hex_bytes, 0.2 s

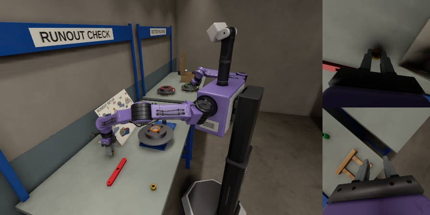R 280 516 1458, -24 87 43, 86 -1 51, 40. L -348 673 779, 1 100 -1, 12 1 99, 27. Base. Camera 1551, -2 43 90, 100 4 0

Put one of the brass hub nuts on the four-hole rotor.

80080080080080080091B77C8556917FF803752D24800800800
